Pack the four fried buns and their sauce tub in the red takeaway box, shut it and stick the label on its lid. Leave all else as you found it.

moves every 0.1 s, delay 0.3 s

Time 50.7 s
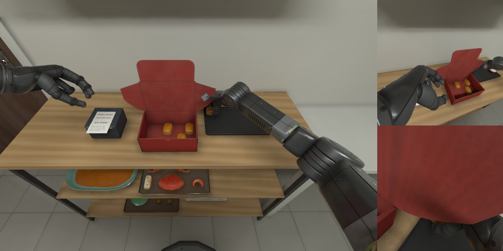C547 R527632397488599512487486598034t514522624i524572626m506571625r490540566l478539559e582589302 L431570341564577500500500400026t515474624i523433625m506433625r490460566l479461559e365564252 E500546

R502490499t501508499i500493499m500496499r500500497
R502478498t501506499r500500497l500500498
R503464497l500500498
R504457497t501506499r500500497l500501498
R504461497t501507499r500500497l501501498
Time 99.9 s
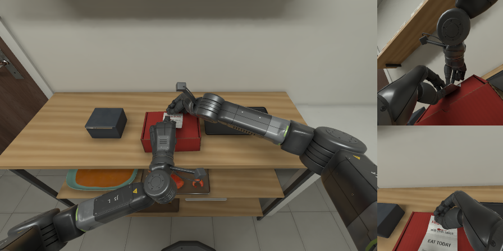C547 R482614377429570510513500599000t516540624i524549625m505540618r490541561l479540555e580583307 L485610351498554584501584446000t516461624i525448625m506448625r490457556l478458551e412619272 E500546

Rt501522491i497490495m501506506r500501498l500501498 L502498483t498506499r500501503
Rt501520492i497490496r500501497 L502498480t498506499i499495500r500502507l501502506
R504511500500501499500l500501498 L501498482t499505500i499498500m500498501r500501504l501501503
Rt501516493r500501498l500501498 L501500487r500500503
Ri497488495r500501498 L501500491r500500502l500500502
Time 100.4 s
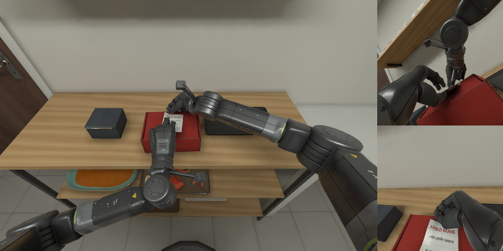C547 R482615378429570510513500599000t516545622i524551625m505536615r490542559l478541554e580582307 L485610345497554584501584446014t515469624i524440625m506440625r490458559l478459553e411620269 E500546

L501500495r500500502
Lt500499500r500500502
Rl501500499 Lr500500502l501500502
Lt500498500r500501501
Lr500501501
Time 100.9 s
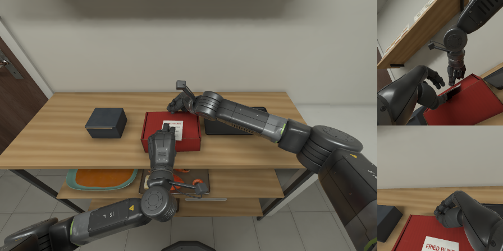C547 R482615379429570510514500599000t516546623i524551626m504536615r490543556l478542551e580583307 L485610340497554584501584446019t514473624i524439625m506439626r490459564l478460558e411621267 E500546

Lt500498500
L500500502
L500501503t501499500
hold
L501501503
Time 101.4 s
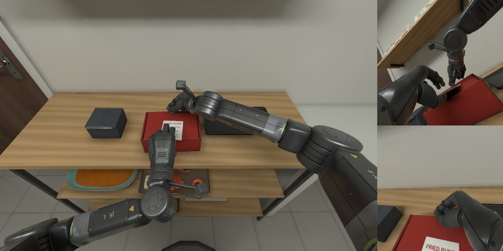C547 R482615379429570510514500599000t516546623i524551626m504536615r490543556l478542551e580583307 L485610340498554584501584446016t515470624i524439625m506439626r490460566l479461560e411621267 E500546

hold
hold
hold
R504509500t502515493m501506506 Li500504500m500505500
R504506499t501513494i497490495m501507506 Lt500501500
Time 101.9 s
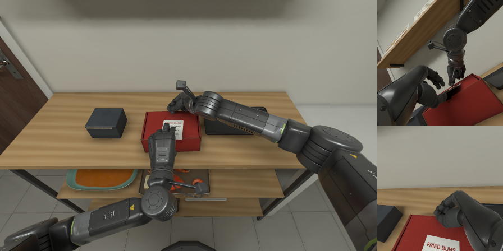C547 R482615379429570510514500599000t516546623i524551626m504536615r490543556l478542551e580583307 L485610341498554584501584446016t515470624i524439625m506439626r490460566l479461560e411621267 E500546

R504501498t501512495i498490496m501507506 Li500505500m500506499
R503496497t501511495i498490496 Li500505500m500506499
R503491497t501510496i497491497 Li500505500m500505500
R504487496m501505504 Li500505500m500504500
R510486495t500509496e512491499 Lt500496499i500501499m500500499
R517488494i498490496m501505504 Lt501491498i499502498m500501498r500500497l500500498
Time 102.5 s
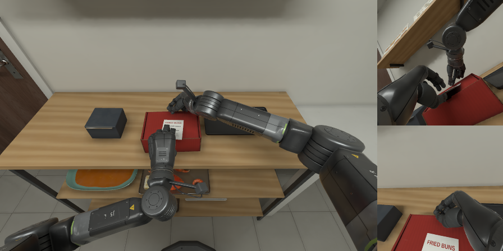C547 R483614377430571510514500599000t516547622i525552626m505539618r490543556l478542551e581582306 L485610340497554584501584446010t515470624i524445626m506447625r490460566l479461560e411621267 E500546

R523490495t500504498i499492497m501507505r500501499l500500499 L500496500504498500500t501486496i499503497m499503497
R524492494t499497500i499496498m501510506r500500499l500499500 L500493501507497501500r500500497l501500497
R525492495i499497499r500499502l500499502 L501489503509496501500i499504499m500504499r500500497
R524492495t498498500r500498503l501499503 L500485506510496501500r500500497l501500498e507499508
R520493496m500507504r500499503l501499503 L500480509507497500500m500504499r500500497l500500498e506496512
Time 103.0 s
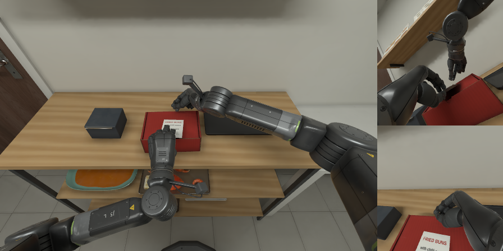C547 R490609375430571510515500599000t517547622i525552626m505539619r490544555l478542550e589579304 L485609341496552586502586448000t516462622i523450623m506450623r490460563l479461558e412621267 E500546

R516495496i499497499r500499502 L500477513t500492498i499505498m499504498r500500497l500500498
R508497497r500500502 L499478519l500500498
R503498498l500500501 L498483523r500499498l500499498
L498490523t501491497m500504498r500499498l500499498
Rt499498500m500506503 L499495520
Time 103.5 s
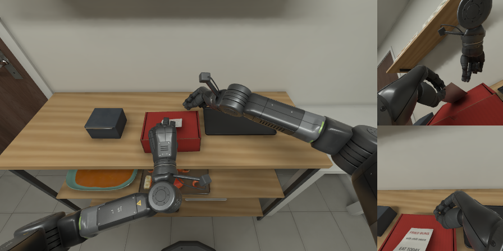C547 R500606373430570510514500599000t517545622i525552626m505543621r490541559l479540554e597577300 L485600346492542590504591458000t516462623i523450624m506451624r490460559l479460554e414620272 E500546

L499499511i499505498r500499499l500499499
R500499499m499506503 Ll500499499
hold
Lm499505498r499499499
L500499499
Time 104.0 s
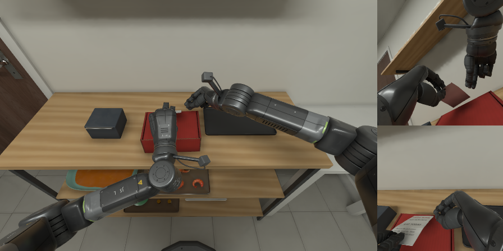C547 R500606373430571510514500599000t517545622i525552626m505544622r490542560l478540555e597577300 L484597355492542590503591458000t516462623i523450624m506451624r490459557l478459552e415618276 E500546

hold
hold
R499499499 L500498497
R498499499m501500501
Rt500501500
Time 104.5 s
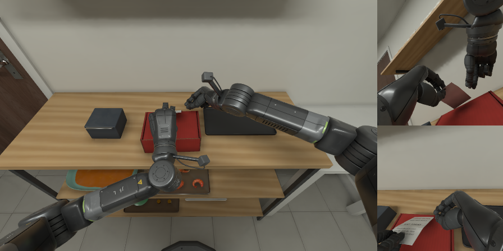C547 R501606373430571510514500599000t516543622i525551626m504549624r490542560l478540555e597577300 L484597355492542590503591458000t516462623i523450624m505451624r490458556l478458551e415618276 E500546

L499499499
Ri499498499
hold
R500499499 L500501498
L499507498e497499499
